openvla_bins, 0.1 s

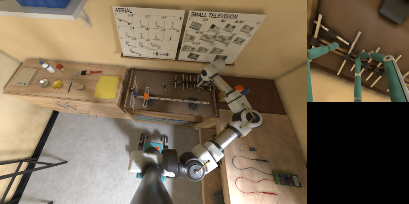R 429 -171 974, 1 23 97, -99 -14 4, 40, tips 0 -62 199, 7 4 200, -8 4 199. Base. Camera 931, -1 -36 -93

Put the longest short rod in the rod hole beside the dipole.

129 128 129 128 128 127 59 128 128 128 128 128 128 128 128 128 128 128 128
